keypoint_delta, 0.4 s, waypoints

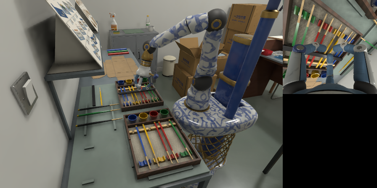R -7 479 793, -20 96 -18, -95 -23 -22, 20, tips 0 -18 133, 15 9 132, -15 9 133. Base. Camera 569, 0 54 84, 100 0 0

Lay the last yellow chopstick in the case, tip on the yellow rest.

R384507503468496506471487506t500500500i500500500m500500500
